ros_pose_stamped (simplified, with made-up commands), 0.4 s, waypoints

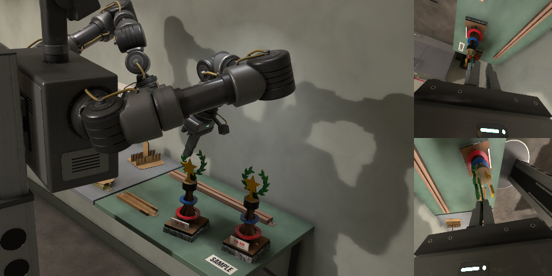R 400 -93 251, -21 23 -95, -91 -41 10, 4. L 385 12 305, 21 -47 -85, 91 41 0, 14. Base. Camera -346 -1138 817, 57 73 -37, 80 -59 6
right_pose: {position: {x: 0.4004, y: -0.0933, z: 0.2511}, orientation: {x: -0.826, y: 0.541, z: 0.151, w: 0.041}}
right_gripper: {position: 0.0039}
left_pose: {position: {x: 0.3848, y: 0.0123, z: 0.3050}, orientation: {x: 0.522, y: 0.809, z: -0.146, w: 0.227}}
left_gripper: {position: 0.0140}
base: {forward: 0.0000, left: 0.0000, turn_left: 0.000}

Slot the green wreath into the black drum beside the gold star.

right_pose: {position: {x: 0.3928, y: -0.0967, z: 0.2475}, orientation: {x: -0.830, y: 0.537, z: 0.130, w: 0.078}}
right_gripper: {position: 0.0000}
left_pose: {position: {x: 0.3848, y: 0.0118, z: 0.3052}, orientation: {x: 0.522, y: 0.809, z: -0.146, w: 0.227}}
base: {forward: 0.0001, left: 0.0000, turn_left: 0.000}
